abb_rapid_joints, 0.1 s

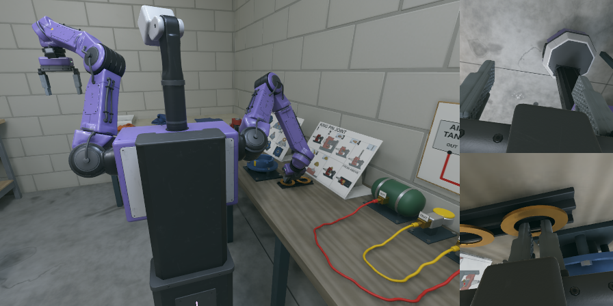R joints 138 24 -61 130 125 -67 44, 286 -536 32, 59 -4 -81, 7 100 0, 12. L joints 162 -16 -52 74 74 -133 6, 416 395 484, 0 0 -100, 0 -100 0, 94. Torso joints 699. Base. Camera -642 35 556, 90 -26 -34, -28 -96 -1
T_ROB_R: MoveAbsJ [137.8,23.8,-61.3,130.5,124.9,-66.7,44.4], vmax, fine, tool0;
T_ROB_R: g_MoveTo 12.1;
T_ROB_L: MoveAbsJ [161.7,-16.0,-52.5,74.3,74.2,-133.1,6.0], vmax, fine, tool0;
T_ROB_L: g_MoveTo 94.0;
Set_torso [698.7];
Set_base [0.0,0.0,0.0];

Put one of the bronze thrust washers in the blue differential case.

T_ROB_R: MoveAbsJ [137.5,24.3,-61.0,130.2,125.2,-66.7,44.0], vmax, fine, tool0;
T_ROB_R: g_MoveTo 32.1;
